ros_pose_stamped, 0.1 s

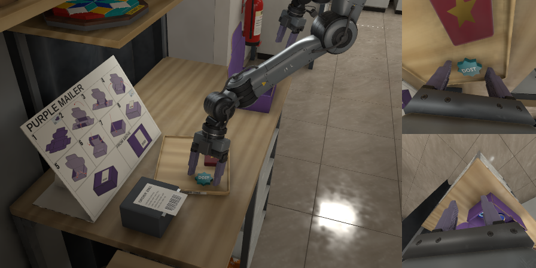R 322 -129 160, 21 2 -98, -83 54 -16, 50. L 348 600 23, 4 35 -93, -99 12 0, 73. Base. Camera 16 1374 771, 33 -74 -58, -91 -41 1
right_pose: {position: {x: 0.3215, y: -0.1293, z: 0.1603}, orientation: {x: -0.477, y: 0.873, z: -0.040, w: 0.097}}
right_gripper: {position: 0.0504}
left_pose: {position: {x: 0.3477, y: 0.5998, z: 0.0233}, orientation: {x: -0.653, y: 0.736, z: 0.120, w: 0.136}}
left_gripper: {position: 0.0731}
base: {forward: 0.0000, left: 0.0000, turn_left: 0.000}

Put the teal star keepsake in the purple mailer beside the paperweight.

right_pose: {position: {x: 0.3215, y: -0.1292, z: 0.1602}, orientation: {x: -0.477, y: 0.873, z: -0.040, w: 0.096}}
left_pose: {position: {x: 0.3476, y: 0.5997, z: 0.0233}, orientation: {x: -0.652, y: 0.736, z: 0.119, w: 0.135}}
left_gripper: {position: 0.0681}
base: {forward: -0.0001, left: 0.0000, turn_left: 0.000}
